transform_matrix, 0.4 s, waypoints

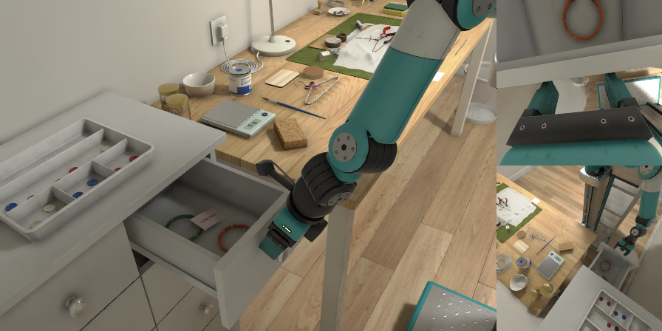R 528 359 52, 45 0 -89, 1 -100 0, 76. Camera 224 842 640, 49 -63 -60, -81 -58 -5
matrix: 0.892 0.011 0.452 0.528 0.011 -1.000 0.001 0.359 0.452 0.004 -0.892 0.052; gripper: 0.076

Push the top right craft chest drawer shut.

matrix: 0.868 0.071 0.492 0.570 0.062 -0.997 0.036 0.359 0.493 -0.001 -0.870 0.048
